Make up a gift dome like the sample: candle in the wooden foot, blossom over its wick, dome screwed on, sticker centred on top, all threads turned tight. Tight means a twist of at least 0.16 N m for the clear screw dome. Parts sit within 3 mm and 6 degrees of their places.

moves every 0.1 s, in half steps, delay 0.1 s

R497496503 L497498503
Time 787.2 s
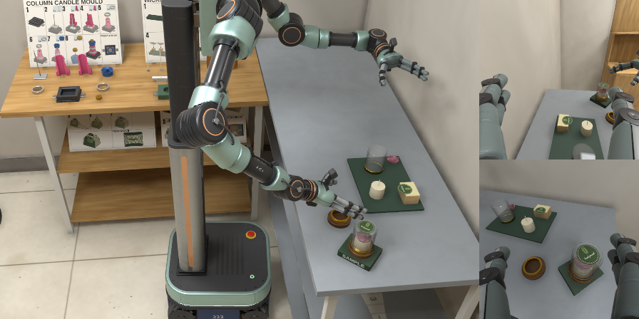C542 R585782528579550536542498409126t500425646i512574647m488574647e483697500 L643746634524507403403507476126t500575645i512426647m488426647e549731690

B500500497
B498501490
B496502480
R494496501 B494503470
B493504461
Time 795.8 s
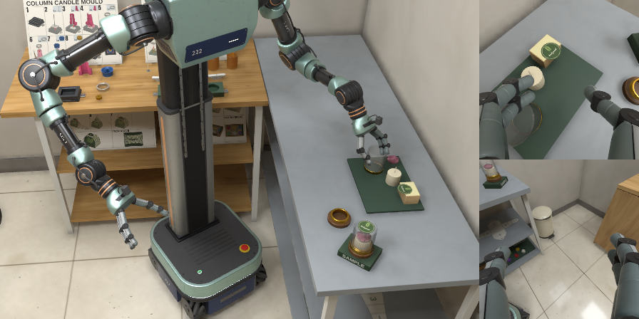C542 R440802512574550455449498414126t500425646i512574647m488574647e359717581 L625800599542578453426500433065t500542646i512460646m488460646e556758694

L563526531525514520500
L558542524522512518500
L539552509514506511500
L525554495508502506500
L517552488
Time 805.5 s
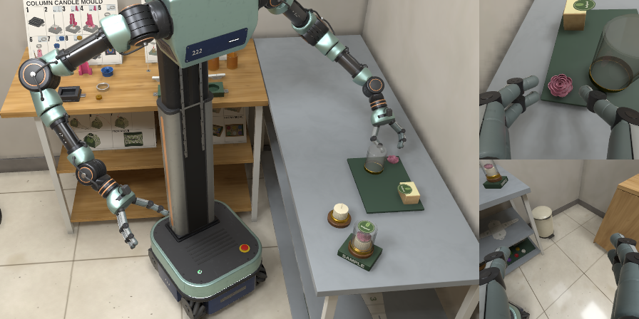C542 R440802513574550455449498414126t500425646i512574647m488574647e359717581 L647821634527564428404514476052t500535645i512466646m488466646e572743709

L507526479
L503514490
L500504497
hold
hold
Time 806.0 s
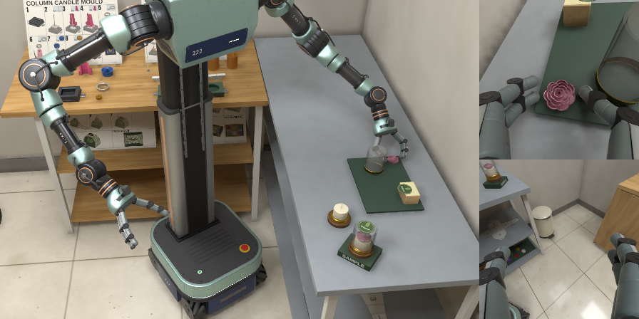C542 R440802512574550455449498414126t500425646i512574647m488574647e359717581 L649827629527564428404514476052t500535645i512466646m488466646e572748700

Lt500492500i500508500m500508500
Lt500488500i500512500m500511500
Lt500495500i500504500m500503500
Lt500497500i500503500m500503500
Lt500495498i500503499m500505499
Lt500492498i500506499m500507499
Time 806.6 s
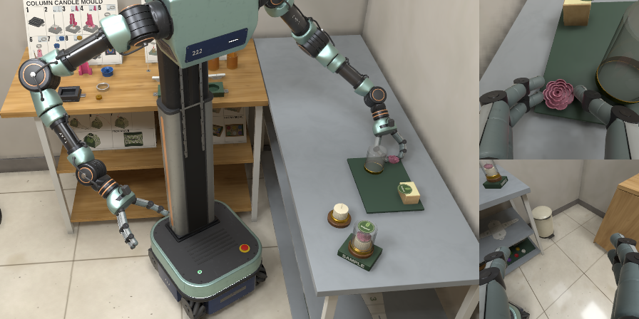C542 R440802512574550455449498414126t500425646i512574647m488574647e359717581 L649827629527564429404514476038t500528645i512473647m488472646e572748700

hold
Lt500493498i500504499m500508498
Lt500493499i500503499m500510498
hold
Li500502500
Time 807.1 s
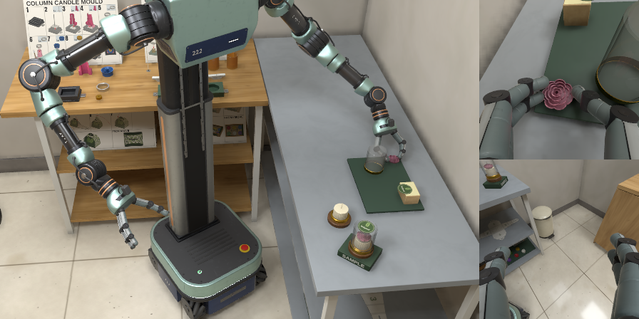C542 R440802512574550455449498414126t500425646i512574647m488574647e359717581 L649827629527564429404514476032t500525645i512479645m488472647e572748700

L500484503t500493498m500511498
L500460503
L500432503
L499410502
L494398495
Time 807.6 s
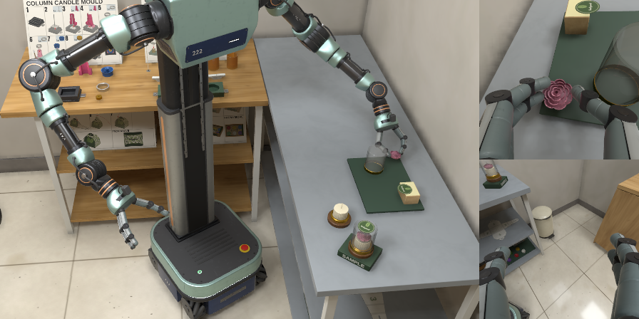C542 R440802512574550455449498414126t500425646i512574647m488574647e359717581 L649820629528564429404515476031t500524645i512481645m488472647e573744706

L487394484
L470410465
L452438439500502500500
L436466421499504502500
L432486415497504500500
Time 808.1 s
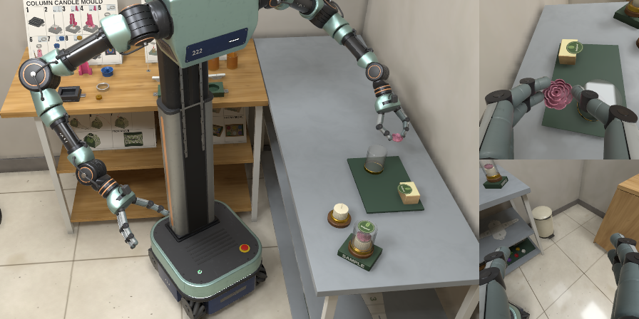C542 R440802513574550455449498414126t500425646i512574647m488574647e359717581 L643797622527565429404515477031t500524645i512481645m488472647e579727719

L431496414
L432498413500502500500
L432498415500504500500
L431498414
L431498414
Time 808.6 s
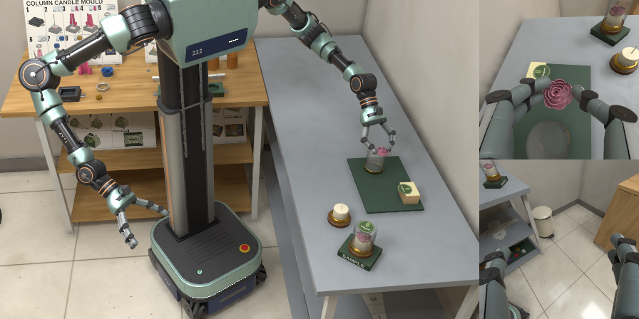C542 R440802512574550455449498414126t500425646i512574647m488574647e359717581 L625795599525564427403514479031t500524645i512481645m488472647e569746708

L431500414500504500500
L431506417
L431512414500504500500
L433518418
L434524420500504500500
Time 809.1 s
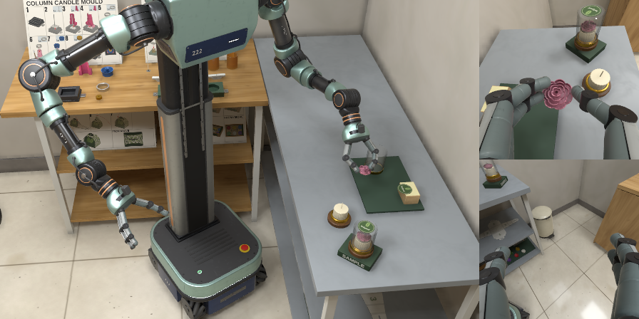C542 R440802512574550455449498414126t500425646i512574647m488574647e359717581 L607796575523564427403515482031t500524645i512481645m488472647e549763684

L437528422
L442530429500502500500
L457530449500502500500
L478534477
L496528499i500501500m500512497
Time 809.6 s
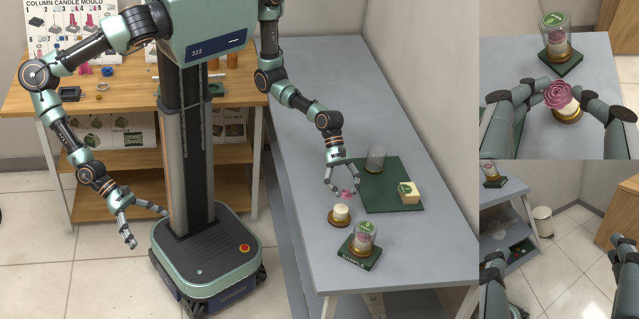C542 R440802512574550455449498414126t500425646i512574647m488574647e359717581 L591804555522564427402515484031t500524645i512481645m488472647e532766663

L501512506
hold
L500498503
hold
L499502502
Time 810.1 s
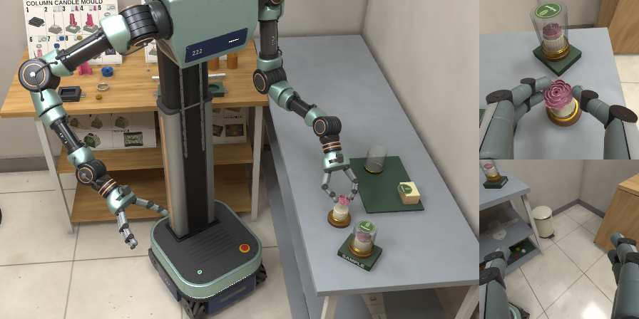C542 R440802512574550455449498414126t500425646i512574647m488574647e359717581 L590808555521564426402515484030t500524645i512482645m488472647e532766663

L497506503
L496510505
L499512504
L499516504
L500520503
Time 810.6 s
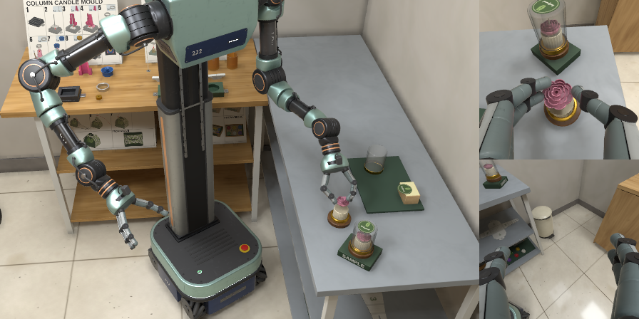C542 R440802512574550455449498414126t500425646i512574647m488574647e359717581 L589810555521564427402515484030t500524645i512482645m488472647e531766663

L500524503
L502522501
L500518503
hold
hold
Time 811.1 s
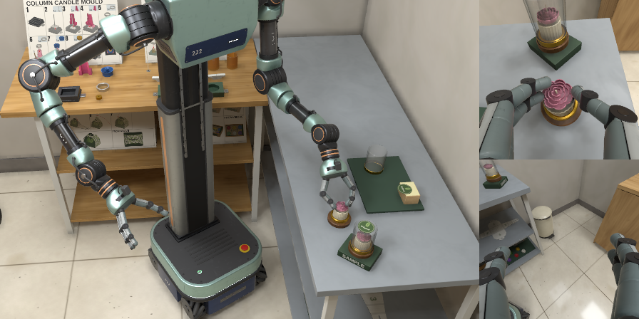C542 R440802512574550455449498414126t500425646i512574647m488574647e359717581 L589816555521564426402515484030t500524645i512482645m488472647e532766662

hold
L500500503t500497500m500506499
L500502503t500501500m500501500
L500500503t500501500i500498500m500498500
L500498503t500502500i500497500m500497500
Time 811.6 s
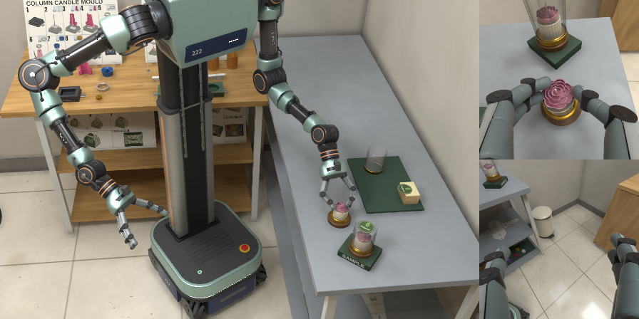C542 R440802512574550455449498414126t500425646i512574647m488574647e359717581 L589817555522564426402515484032t500526645i512482645m488472647e532766662

L502496501t500503500i500495500m500496500
L500490503t500508500i500488501m500493500
L498474512t500516500i500480501m500486499
L496460520t500522500i500474501m500480499
L504448529503494503500m500486500
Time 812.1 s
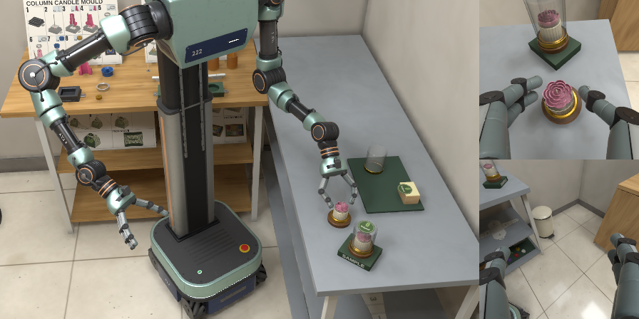C542 R440802512574550455449498414126t500425646i512574647m488574647e359717581 L589813556522564427402515484056t500537646i512467646m488461647e531766663

L515446536509490505500i500488500m500492500
L529462550518482507500i500495500
L541480563524474512500
L549490569527470514500
L551492570527472514500i500499500
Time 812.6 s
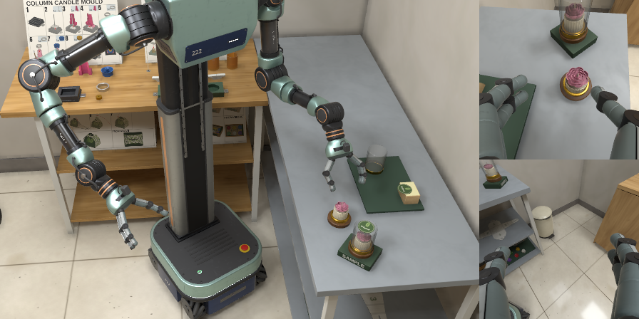C542 R440802512574550455449498414126t500425646i512574647m488574647e359717581 L596804569527576441405511471084t500551645i512451647m488450647e534767668

L551492570526472516500
L551490570524470518500
L549490572523468519500
L551492573525468520500
L551494573523470522500
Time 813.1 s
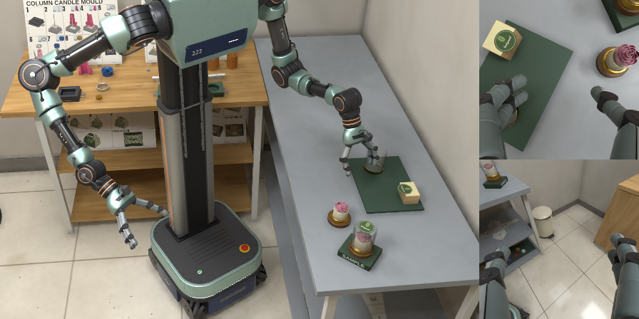C542 R440802512574550455449498414126t500425646i512574647m488574647e359717581 L609803588526591468415506447084t500551645i512450647m488450647e549764672

L552492572522470523500
L554492573519470524500
L553492575519468524500
L551492573518470525500
L549494569516472524500
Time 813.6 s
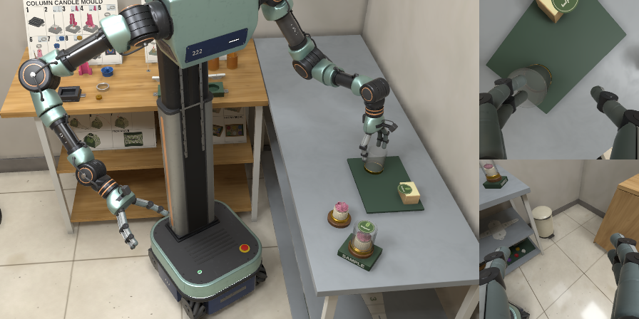C542 R440802512574550455449498414126t500425646i512574647m488574647e359717581 L623801608511599492433501426084t500551645i512450647m488450647e568756675

L536506551512480517500
L518518528507488511500
L505514512
hold
hold
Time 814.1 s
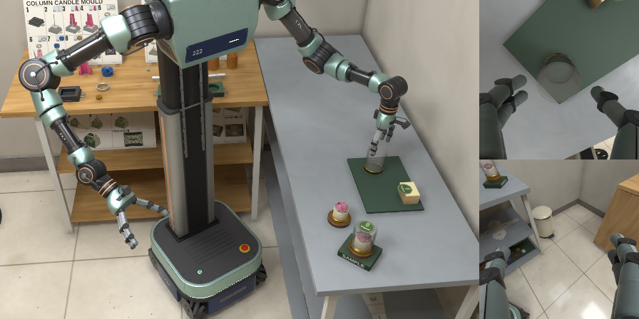C542 R440802512574550455449498414126t500425646i512574647m488574647e359717581 L630804617499600500443500418084t500551645i512450647m488450647e576750675

L499514502
L500530503
L500540503
L502542501
L500534503
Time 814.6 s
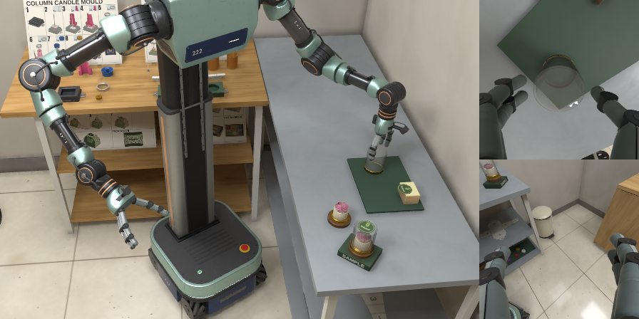C542 R440802512574550455449498414126t500425646i512574647m488574647e359717581 L630810617500600500443500418084t500551645i512450647m488450647e575751674

L499524502
L499514502
hold
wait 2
Lt500491500i500508500m500508500
Lt500488500i500512500m500512500
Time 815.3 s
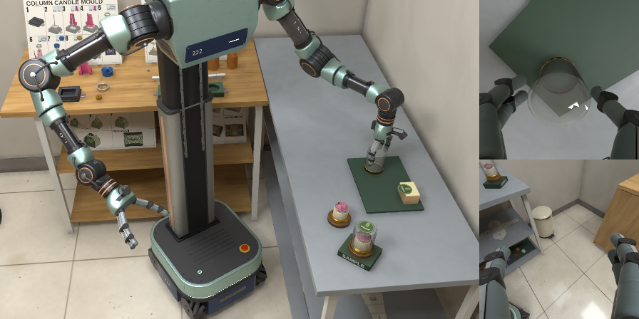C542 R440802512574550455449498414126t500425646i512574647m488574647e359717581 L630815617500600500443500418084t500551645i512450647m488450647e574752673

Lt500489500i500512500m500512500
Li500505500m500510500
Lt500501500i500501500m500501500
Lt500492499i500506499m500505499
Lt500483497i500512498m500511498
Lt500477495i500517497m500517497
L497486503
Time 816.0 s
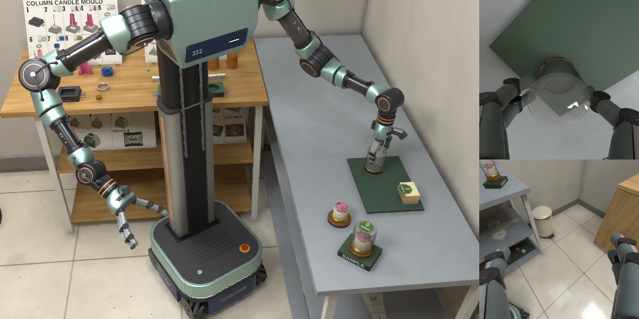C542 R440802512574550455449498414126t500425646i512574647m488574647e359717581 L630815617500600500443500418062t500540645i512461646m488461646e574752673

L493464505t500476495i500519497m500519497
L481442513
L460430524
L445428532
L439430536
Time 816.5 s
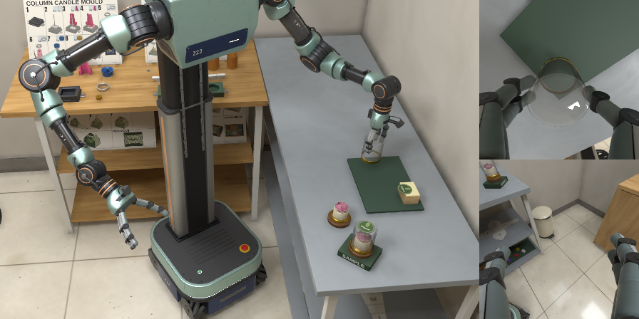C542 R440802512574550455449498414126t500425646i512574647m488574647e359717581 L624803620500600500443500418061t500539645i512462646m488461646e574751680

L446442531
L458456522
L476474514
L489490507
hold
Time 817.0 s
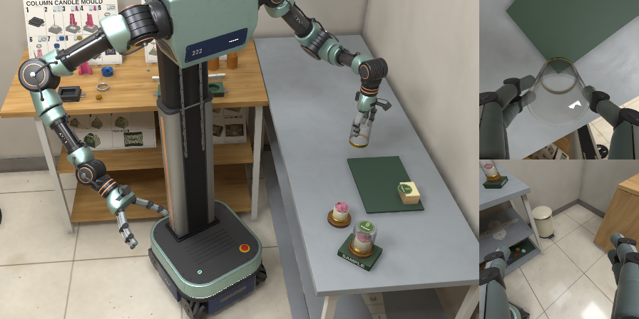C542 R440802512574550455449498414126t500425646i512574647m488574647e359717581 L613791626500600500443500418061t500539645i512462646m488461646e576747694

hold
hold
B502498497
B509491490
B519481481
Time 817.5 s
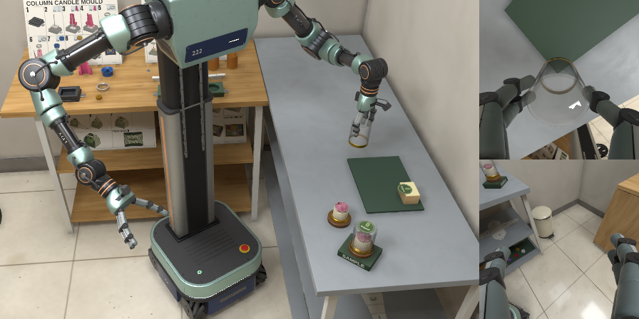C542 R439802512574550454448498414126t500425646i512574647m488574647e359717581 L613791625500600500442500418061t500539645i512462646m488461646e576747694

B529471473
B536463466
B541457460
B543454457
B542456458
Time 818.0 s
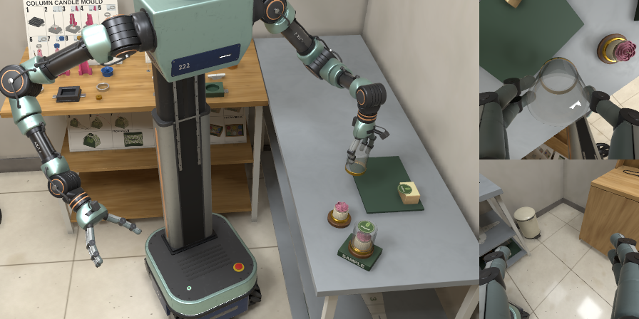C542 R417802492568550446438498421126t500425646i512574647m488574647e347717571 L603792582500600500433500426061t500539645i512462646m488461646e575747661

B538460461
B532465467
B525473474
B517482482
B508492491
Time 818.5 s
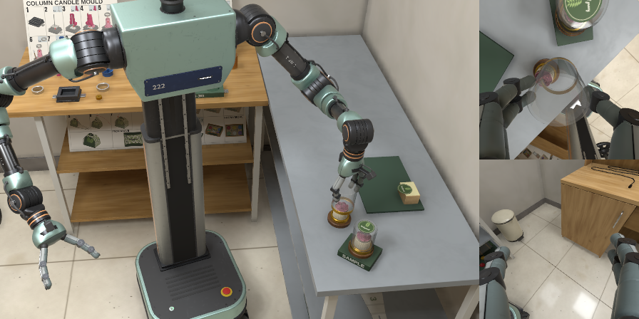C542 R391803474561550438429498429126t500425646i512574647m488574647e331717561 L587791541500600500424500435061t500539645i512462646m488461646e569747620

hold
hold
hold
hold
hold
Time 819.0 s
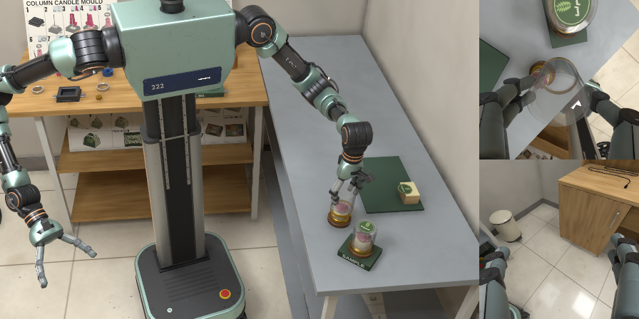C542 R390802474560550437429498430126t500425646i512574647m488574647e329717561 L587791540500600500424500435061t500539645i512462646m488461646e568747615

hold
hold
hold
hold
L503500515500484500500
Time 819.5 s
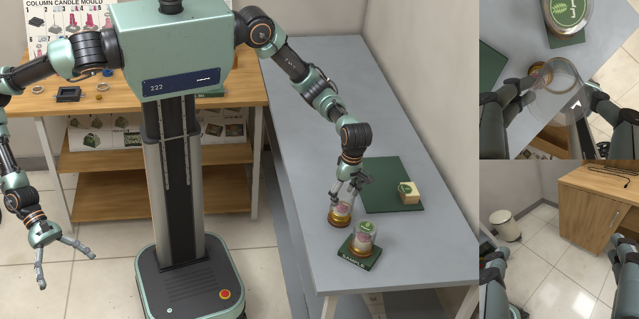C542 R390802473560550437429498430126t500425646i512574647m488574647e329717560 L586791539500600500424500435061t500539645i512462646m488461646e568747615

L505500528500468500500
L510500542500452500500
L513500550500442500500
L514502553499438502500
L513504550499440502500
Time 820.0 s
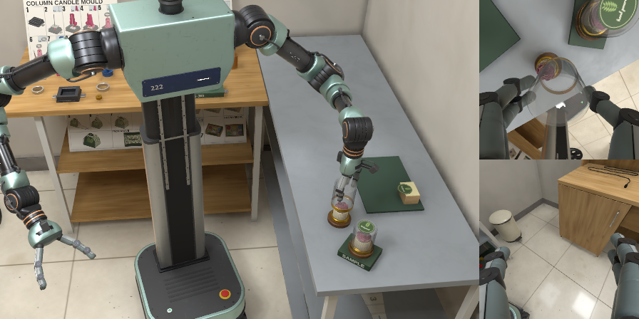C542 R390802473560550437429498430126t500425646i512574647m488574647e329717560 L589792548500600500454500411061t500539645i512462646m488461646e574739624

L508508538500454500500
L503512521500472500500
L500510510500488500500
hold
L500498503
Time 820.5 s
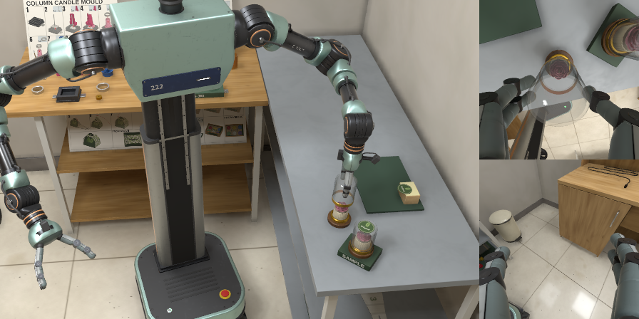C542 R390802473560550437429498430126t500425646i512574647m488574647e329717560 L590795554500600500481500402061t500539645i512462646m488461646e580727633

hold
L500502503500498500500
L500518503500492500500
L500538500500488500500
L500550500500484500500
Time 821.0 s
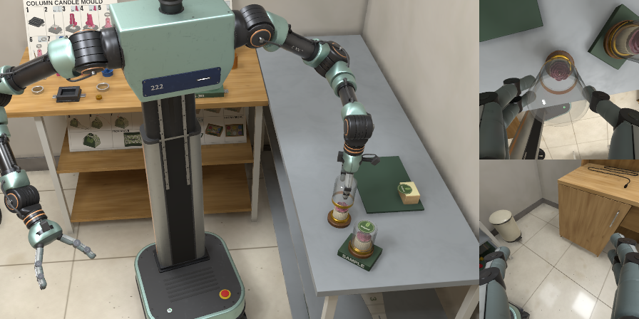C542 R390802473560550437429498430126t500425646i512574647m488574647e329717560 L591797555500600500485500401061t500539645i512462646m488461646e579728633

L500552500500482500500
L499548502500484500500
L499540502498488499500
L499528502498492499500
L500518503
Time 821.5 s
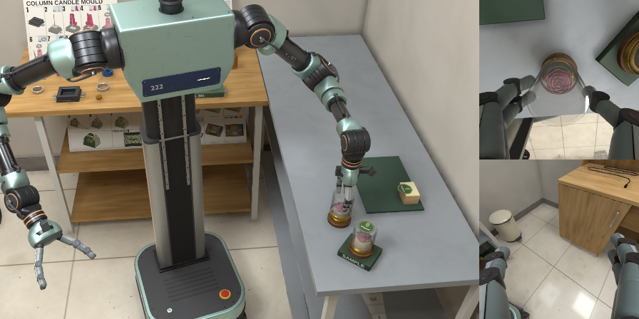C542 R390802473560550437429498430126t500425646i512574647m488574647e329717560 L591810554500600500498500400061t500539645i512462646m488461646e570741630

L500516503
L499514502
L499508502
hold
hold
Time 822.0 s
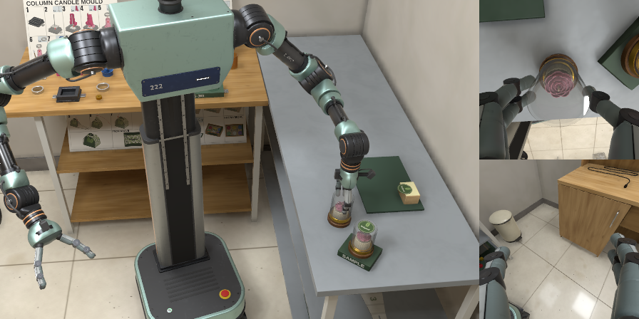C542 R390802474560550437429498430126t500425646i512574647m488574647e329717560 L591813554500600500499500400061t500539645i512462646m488461646e567743629

L502508501500518500500
L500508503500538500500
L499508502500560500500
L499508502500578500500
L499508502502594501500
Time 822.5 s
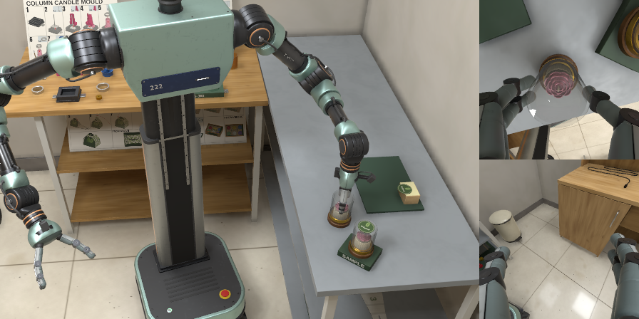C542 R390802474560550437429498430126t500425646i512574647m488574647e329717560 L591813554501600500467500406061t500539645i512462646m488461646e567743629

L497508503502604501500
L497508503499606502500
L499508504499608502500
L498508506502608501500
L498508506502608501500
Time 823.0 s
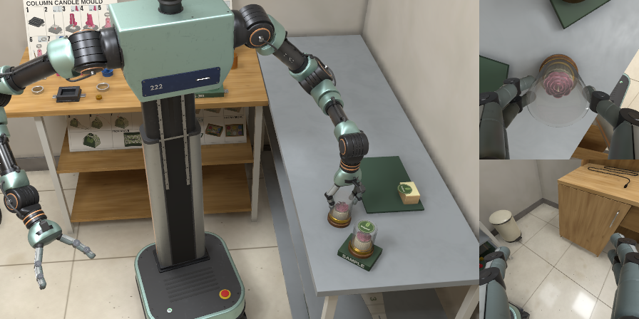C542 R390802473560550437429498430126t500425646i512574647m488574647e329717560 L590813554500600499404500471061t500539645i512462646m488461646e567743629

L498508506502610501500
L499508507500608500500
L499508507500608500500
L501508508502608501500
L502508507502608501500
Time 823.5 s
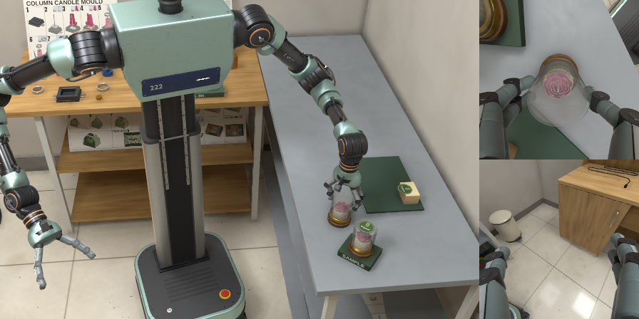C542 R390802473560550437429498430126t500425646i512574647m488574647e329717560 L590813554500600500423501564061t500539645i512462646m488461646e567743630

L502508507502608501500
L502508507500608500500
L504508508500610500500
L505508507502608501500
L505508507503608500500
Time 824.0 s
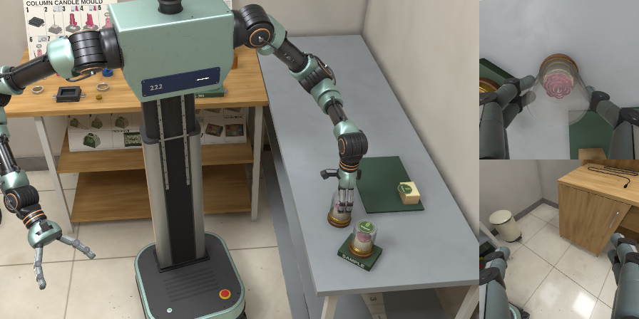C542 R390802473560550437429498430126t500425646i512574647m488574647e329717560 L590813555500600499511500599061t500539645i512462646m488461646e567743630

L505508504501608498500
L505508504500608500500
L505508504500610500500
L505508504502610501500
L506508502503608500500
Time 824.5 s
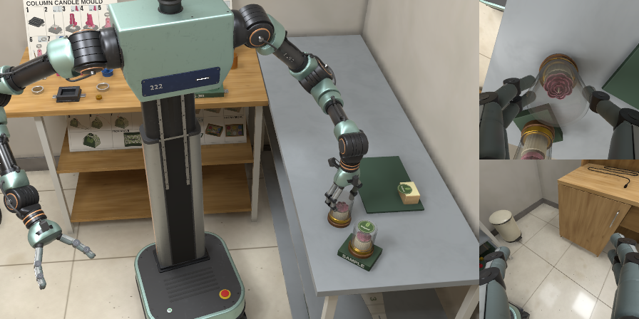C542 R390802474560550437429498430126t500425646i512574647m488574647e329717560 L590813555500600499589500545061t500539645i512462646m488461646e567743630

L504508501501608498500
L504508501500610500500
L504508501500608500500
L503508500500608500500
R503498500 L503508500500604500500
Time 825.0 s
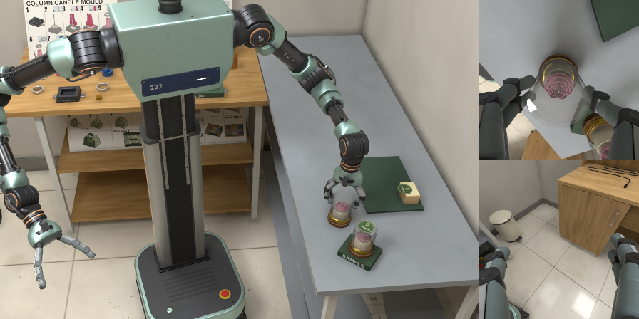C542 R390802474560550437429498430126t500425646i512574647m488574647e329717560 L591813555500600500587500451061t500539645i512462646m488461646e567743630

L502508501500582500500
L502508501500556500500
L502508501500528500500
hold
hold
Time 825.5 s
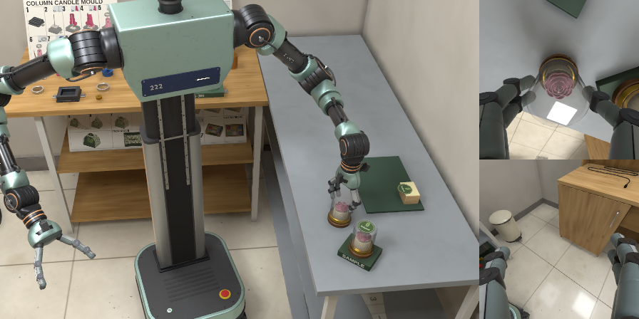C542 R390802473560550437429498430126t500425646i512574647m488574647e329717560 L591813555500600500549500413061t500539645i512462646m488461646e567743629

L502504501t500483497i500514498m500515498
L502500501t500494500i500505500m500505500
L502498501t500501500i500499500m500499500
L502498501500494500500t500502500i500498500m500498500
L500498503500480500500t500503500i500497500m500497500
L500498503500464500500t500504500i500496500m500496500
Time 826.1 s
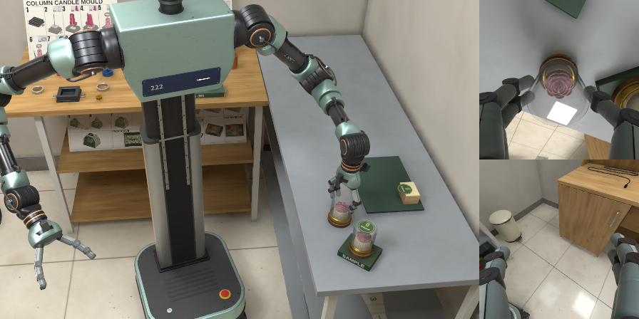C542 R390802473560550437429498430126t500425646i512574647m488574647e329717560 L591813554500600500551500414065t500541645i512460646m488459647e567743629

L500498503498442499500t500507500i500493500m500493500
L500498503498424499500m500495500
L499498504500410500500
L499498504500400500500
L500500503500394500500
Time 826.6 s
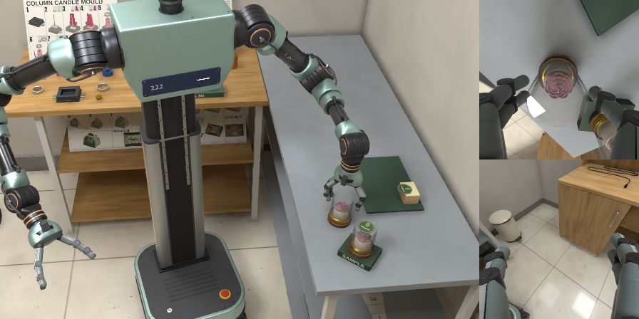C542 R390802473560550437429498430126t500425646i512574647m488574647e329717560 L591813555500600500589500455078t500548645i512453646m488453647e568743630

L500500503500392500500
L497500503500392500500
L497498503500394500500
L497498503500394500500
L497498503500396500500
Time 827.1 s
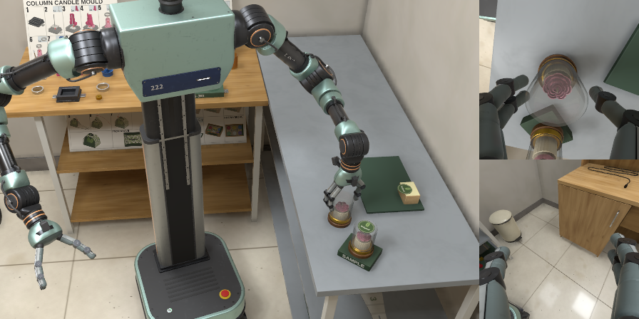C542 R390802473560550437429498430126t500425646i512574647m488574647e329717560 L591813555500600500587500549079t500549645i512453646m488453647e567743630

L497500503500396500500
L499500502500394500500
L499500502500394500500
L497498500498392499500
L497498500498396499500
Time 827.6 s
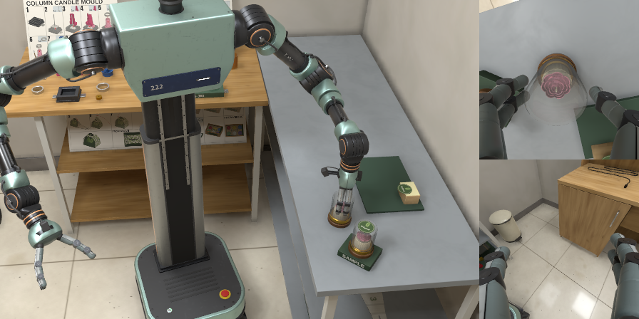C542 R390802473560550437429498430126t500425646i512574647m488574647e329717560 L590813555500600501508499600079t500549645i512453646m488453647e567743630

L499498502500394500500
L500500500500396500500
L498500499500398500500
L498498499500420500500
L500498500498448499500
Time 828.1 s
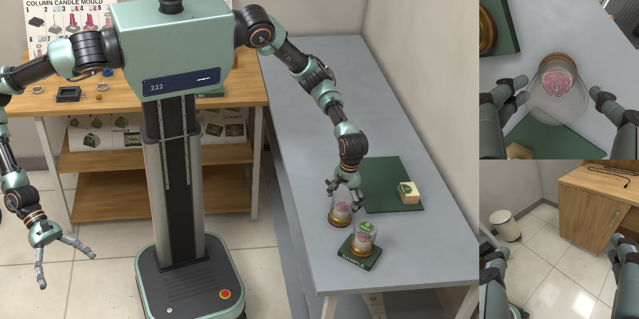C542 R390802473560550437429498430126t500425646i512574647m488574647e329717560 L590813555500600501423499564079t500549645i512453646m488453647e567743630

L499498502498472499500
hold
hold
hold
L502500501t500490500i500509500m500508500
Lt500486500i500512500m500512500
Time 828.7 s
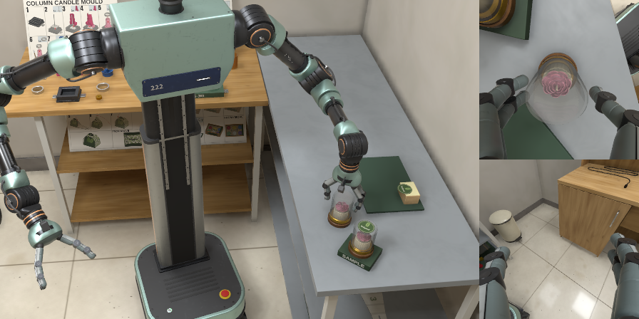C542 R390802473560550437429498430126t500425646i512574647m488574647e329717560 L590813555500600500410500543079t500549645i512453646m488453647e567743630

Lt500488500i500512500m500512500
Lt500497500i500503500m500503500
Lt500489498i500508499m500507499
Lt500480496i500515498m500514498
L499502502t500479496i500516498m500515498
L499506502t500477495i500520497m500519497
L499508502499510502500t500477495
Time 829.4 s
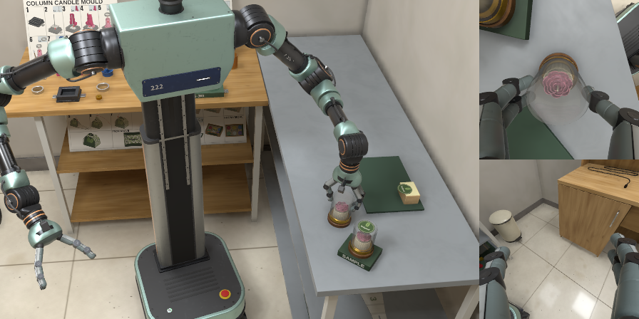C542 R390802473560550437429498430126t500425646i512574647m488574647e329717560 L590813555500600500410500543061t500538645i512461646m488461647e567744630

L500508503499526502500
L500508503502548501500
L500508503502568501500
L500508503502584501500
L499508502500598500500
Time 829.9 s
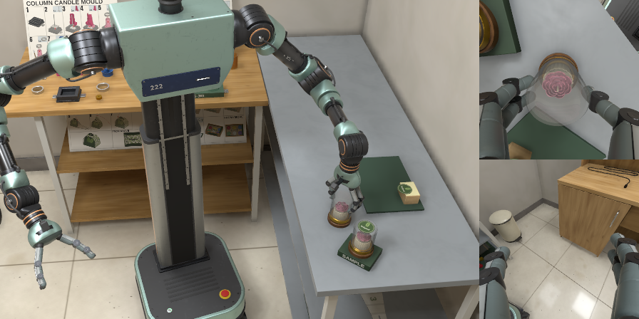C542 R390802473560550437429498430126t500425646i512574647m488574647e329717560 L590814555500600500434500575060t500538645i512461646m488461646e567744630

L499508502500604500500
L499508502502606501500
L499508502502608501500
L499508502502610501500
L499508502502610501500
